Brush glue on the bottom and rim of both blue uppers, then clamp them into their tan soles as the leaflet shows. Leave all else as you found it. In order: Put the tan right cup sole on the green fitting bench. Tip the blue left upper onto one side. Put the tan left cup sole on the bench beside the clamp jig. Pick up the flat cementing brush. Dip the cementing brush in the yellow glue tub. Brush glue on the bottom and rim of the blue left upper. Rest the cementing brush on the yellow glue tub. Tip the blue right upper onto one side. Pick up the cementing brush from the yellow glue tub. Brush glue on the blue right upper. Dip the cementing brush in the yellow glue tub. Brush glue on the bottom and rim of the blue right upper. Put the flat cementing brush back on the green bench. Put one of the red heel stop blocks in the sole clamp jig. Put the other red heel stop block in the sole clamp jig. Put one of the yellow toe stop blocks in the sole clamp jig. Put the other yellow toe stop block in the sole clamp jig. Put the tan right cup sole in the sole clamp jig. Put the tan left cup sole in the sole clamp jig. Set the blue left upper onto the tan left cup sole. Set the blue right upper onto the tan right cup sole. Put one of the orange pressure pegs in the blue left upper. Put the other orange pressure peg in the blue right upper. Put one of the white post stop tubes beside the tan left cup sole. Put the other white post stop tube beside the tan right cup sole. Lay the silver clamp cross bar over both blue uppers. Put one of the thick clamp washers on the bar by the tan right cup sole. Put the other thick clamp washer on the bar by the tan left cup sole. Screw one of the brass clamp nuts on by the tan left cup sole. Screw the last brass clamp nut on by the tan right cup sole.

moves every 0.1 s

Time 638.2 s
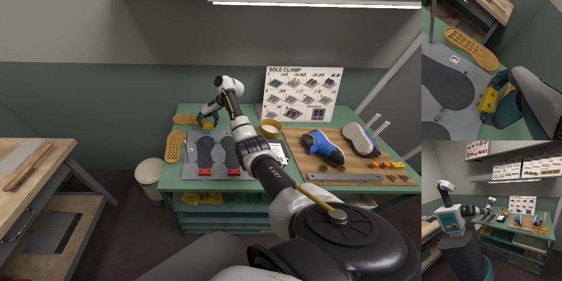C547 R496635401500600498400500502047t515515624i523577625m506577625r490542556l478542551e532597326 E470545

R489512497
hold
hold
hold
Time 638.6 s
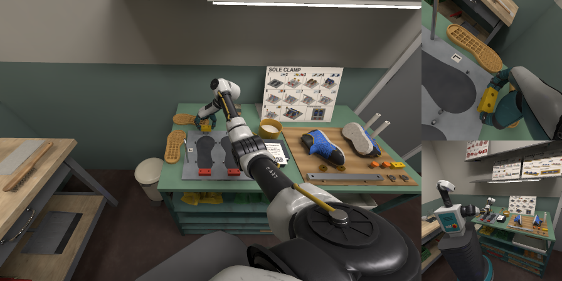C547 R494637401500600500400500500047t515515624i523577625m506577625r490542556l478542551e528597326 E470545

hold
R499500499
R500502499
R500503499500500501500
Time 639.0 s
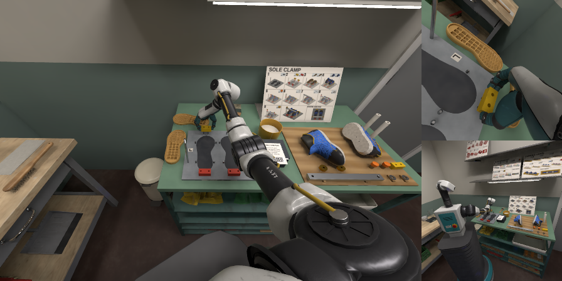C547 R494638401500600500400500500047t515515624i523577625m506577625r490542556l478542551e528597326 E470545

R500503499
R500503499
R499503499501500501500
R499503498
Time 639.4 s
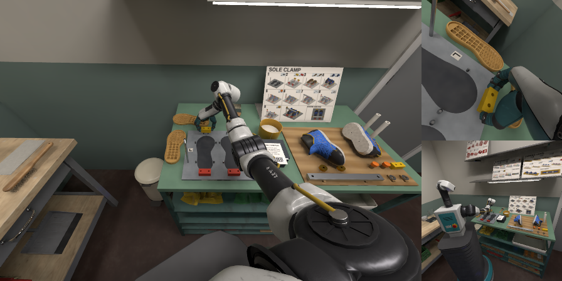C547 R493641401499600500400499500047t515515624i523577625m506577625r490542556l478542551e528597326 E470545

R500503498
R500503498
R500504498
R500506499
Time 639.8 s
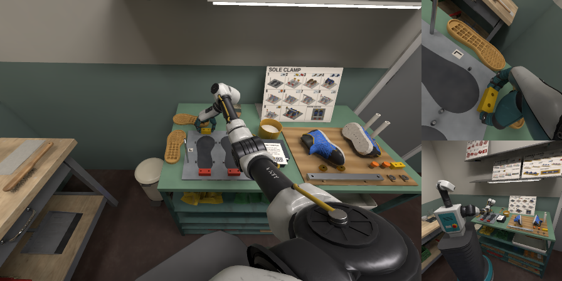C547 R494643401499600500400499500047t515515624i523577625m506577625r490542556l478542551e529597326 E470545

R500504499
R500503499
R501503499
R501502499
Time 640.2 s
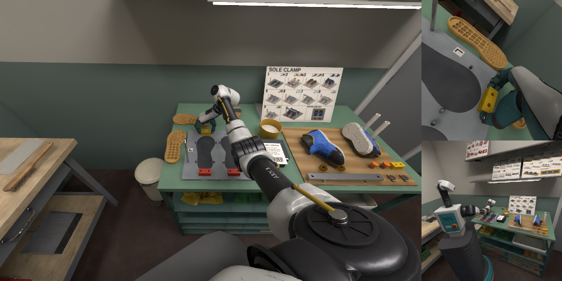C547 R494645401498600500400498500047t515515624i524577625m507577625r490542556l478542551e528597326 E470545

hold
hold
R500498499
hold
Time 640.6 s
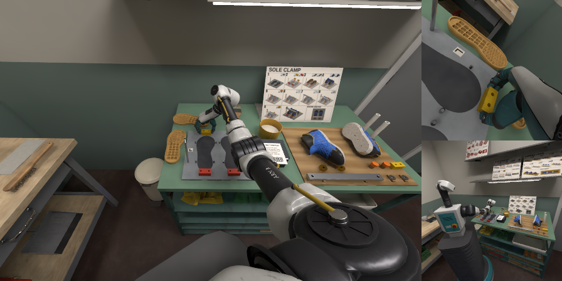C547 R494645401499600500400499500047t515516624i524577625m507577625r490542556l478542551e528597326 E470545

hold
hold
Rt500514498i500493499m500493498
R500499499500500500500t500502500i500499500m500499500
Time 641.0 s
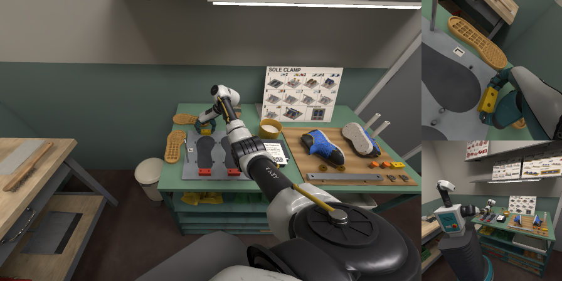C547 R493645401499600500400499500047t515515624i524577625m507577625r490542556l478542551e528597326 E470545

Rt500498500i500502500m500502500
Rt500496500i500504500m500504500
Rt500493500i500508500m500508500r500499502l500499501
R500499498t500493500i500508500m500508500r500497503
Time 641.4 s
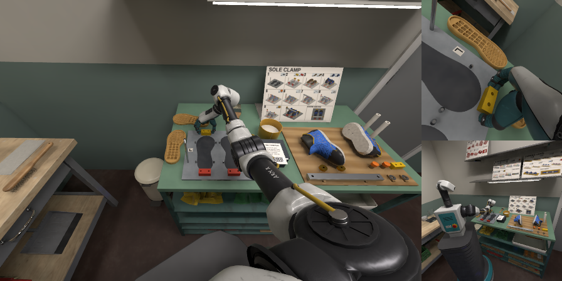C547 R494645401499600500400499500059t515510624i524584625m507584625r490542557l478541551e528597326 E470545

R500498498t500496500i500504500m500505500r500499506l501498505
Rm500501500r500499504l501499503
R500494498r500500503l501499506
R500488498r500500502
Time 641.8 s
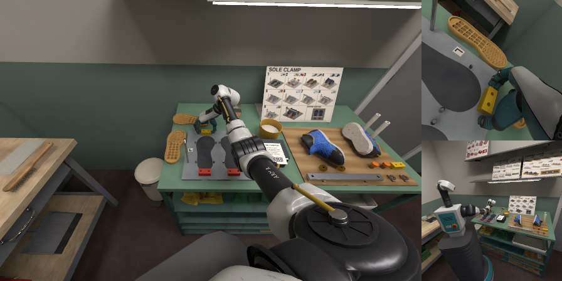C547 R494644401499600500400499500064t515507624i524586625m507586625r490540562l479540557e528597326 E470545

R500481498r500500502l500499504
R499479498r500500502l500500502
R499483498r500500502l500500501
R500490498r500500502
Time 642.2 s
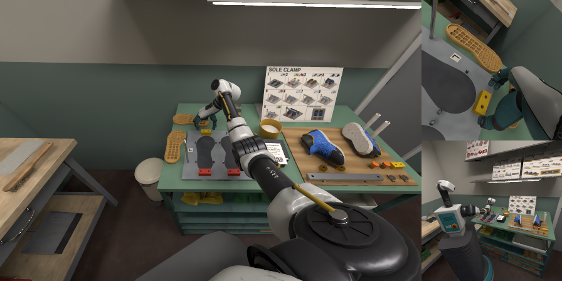C547 R494638401499600500400499500064t515507624i524586625m507586625r490540565l479539559e529597326 E470545

R500495499r500500502
hold
hold
hold
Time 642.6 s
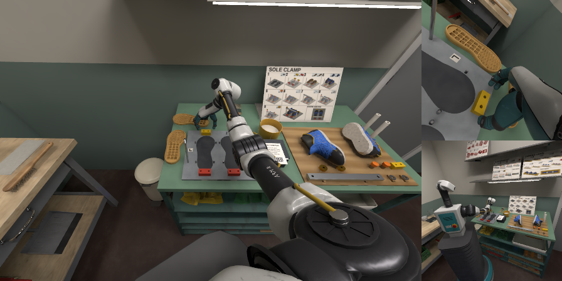C547 R494637401499600500400499500064t515507624i524586625m507586625r490540566l479539559e529596326 E470545

hold
R499497498
R499490498e499489501
R500481498e499478501
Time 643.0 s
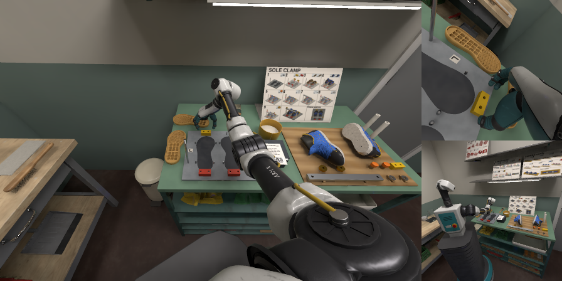C547 R493637402498600500400498500064t515507624i524586625m507586625r490540566l479539559e528597327 E470545

R500472498e499470501
R500472497e499470501
R500474498e498471501
R500477499e498472501
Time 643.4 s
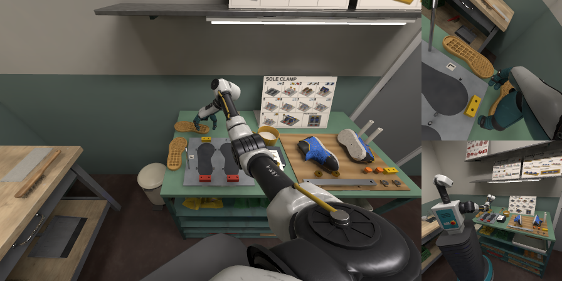C546 R492636404499600500400499500064t515507624i524586625m507586625r490540566l479539559e527596329 E470545

R499483498e498474500
R499490498e498480500
hold
hold
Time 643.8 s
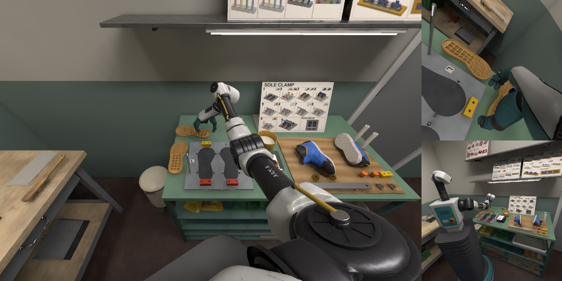C546 R492639404499600500400499500064t515507624i524586625m507586625r490540566l479539559e526594329 E470545

hold
hold
hold
R515497499500505500500
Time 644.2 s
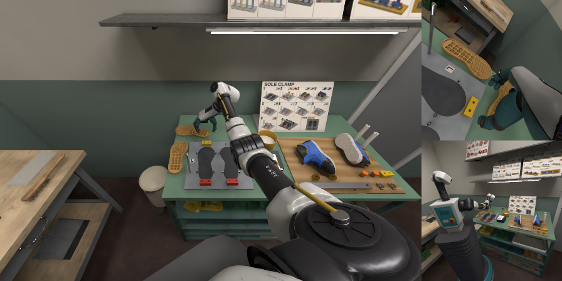C546 R492638404498600500400498500064t515507624i524586625m507586625r490540566l479539559e526594329 E470545

R531498500499510500500
R549499500498516499500
R558498500498520500500
R564498499499523500500
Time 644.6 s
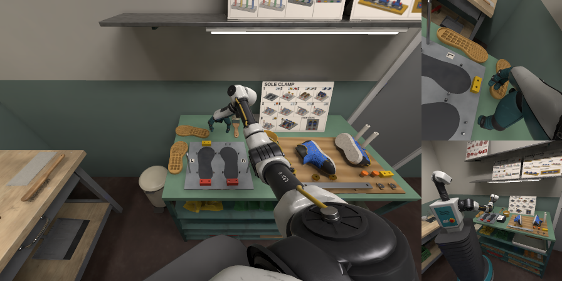C546 R513638405499600498403499525064t515507624i524586625m507586625r490540566l479539559e541600325 E470545

R564498499499523500500
R563498499500523499500
R563498500500523499500
R563498499501523500500
